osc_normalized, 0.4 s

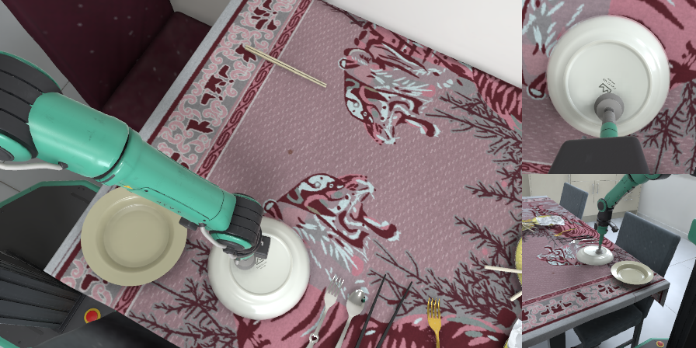R 185 -553 786, 2 -8 -100, -97 -23 0, 0. Camera 30 -596 1665, 35 10 -93, 45 -89 7

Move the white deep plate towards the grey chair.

[-0.001, 0.000, -0.050, 0.000, 0.000, 0.000, 1.00]
